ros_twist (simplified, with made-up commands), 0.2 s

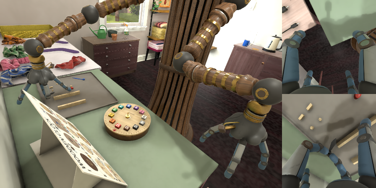R 769 -522 38, 0 0 -100, 35 94 0, 11, tips 0 -15 162, 130 0 170, 0 15 163, -129 0 171. L 629 438 107, 0 0 -100, 0 -100 0, 195, tips 0 110 179, 110 0 179, 0 -110 179, -110 0 179. Base. Camera 1187 285 603, -76 -37 -54, -50 86 10

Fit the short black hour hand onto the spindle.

right_twist: {linear: {x: -0.044, y: 0.168, z: 0.101}, angular: {x: 0.00, y: 0.00, z: 0.50}}
right_gripper: {position: 0.000}
right_thumb: {thumb_x: 0.000, thumb_y: 0.000, thumb_z: 0.000}
right_index: {index_x: 0.000, index_y: 0.000, index_z: 0.000}
right_middle: {middle_x: 0.000, middle_y: 0.000, middle_z: 0.000}
right_ring: {ring_x: 0.000, ring_y: 0.000, ring_z: 0.000}
left_twist: {linear: {x: 0.000, y: 0.000, z: 0.000}, angular: {x: 0.00, y: 0.00, z: 0.00}}
left_gripper: {position: 0.195}
left_thumb: {thumb_x: 0.000, thumb_y: 0.000, thumb_z: 0.000}
left_index: {index_x: 0.000, index_y: 0.000, index_z: 0.000}
left_middle: {middle_x: 0.000, middle_y: 0.000, middle_z: 0.000}
left_ring: {ring_x: 0.000, ring_y: 0.000, ring_z: 0.000}
cmd_vel: {linear: {x: 0.000, y: 0.000}, angular: {z: 0.00}}
